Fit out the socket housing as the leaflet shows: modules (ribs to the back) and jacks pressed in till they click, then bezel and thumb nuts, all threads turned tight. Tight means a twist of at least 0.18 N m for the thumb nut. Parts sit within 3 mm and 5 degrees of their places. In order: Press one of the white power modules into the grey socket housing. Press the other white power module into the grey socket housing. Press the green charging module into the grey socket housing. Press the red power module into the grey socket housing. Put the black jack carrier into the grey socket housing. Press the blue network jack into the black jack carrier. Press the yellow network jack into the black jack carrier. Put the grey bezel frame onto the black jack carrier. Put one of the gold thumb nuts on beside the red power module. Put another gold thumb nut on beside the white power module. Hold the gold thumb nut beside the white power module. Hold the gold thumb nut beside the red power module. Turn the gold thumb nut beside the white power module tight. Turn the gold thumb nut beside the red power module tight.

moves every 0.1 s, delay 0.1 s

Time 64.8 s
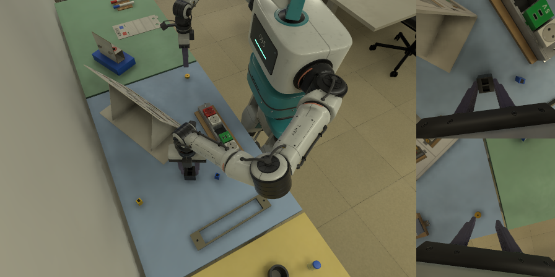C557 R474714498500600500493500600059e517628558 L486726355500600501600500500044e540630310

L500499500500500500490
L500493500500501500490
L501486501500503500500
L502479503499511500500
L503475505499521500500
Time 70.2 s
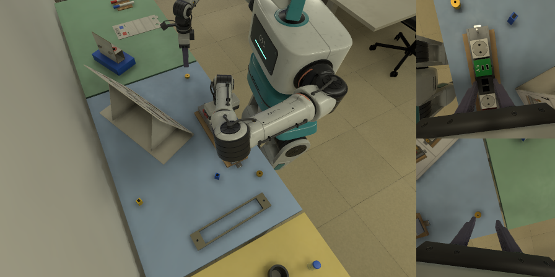C557 R474714498500600500493500600059e517628558 L516722404500600499412500453044e518631333

L499500500500500500500
hold
hold
hold
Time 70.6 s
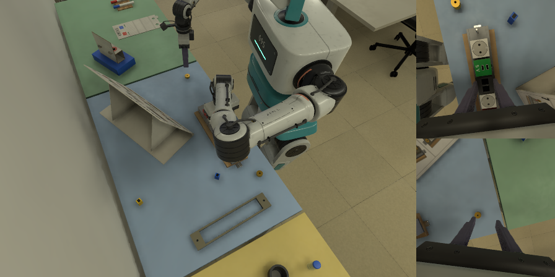C557 R474714498500600500493500600059e517628558 L516722404501600499412500453044e518631333

hold
hold
L499501500500500500515
hold
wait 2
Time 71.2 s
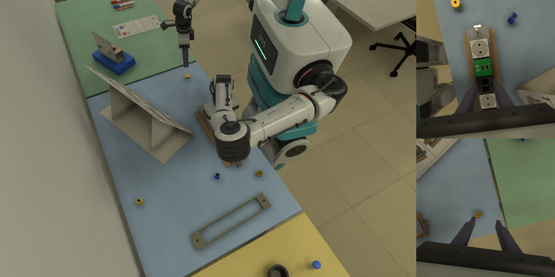C557 R474714498500600500493500600059e517628558 L516722404501600499412500453050e518631333

L501499500
L501493500
L500485500
L500475498500496500500
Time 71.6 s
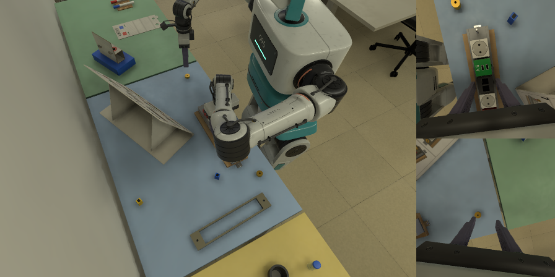C557 R474714498500600500493500600059e517628558 L516721404501600499412501453059e519630333

L500466496500491500500
L499468492500482500500
L499478488500473500500
L499486486499468500500
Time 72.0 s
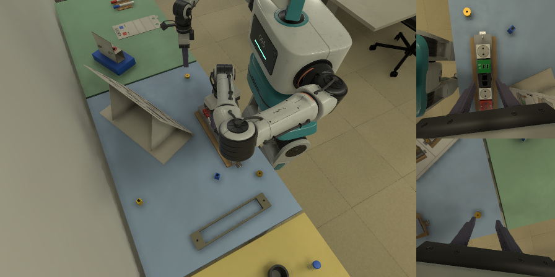C557 R474714498500600500493500600059e517628558 L516708402500600500420500440059e521623329

L499489486499467500500e510491488
L499491486500468500500e512492486
L499494485500468500500e512495487
L499496485500468500500e512497487
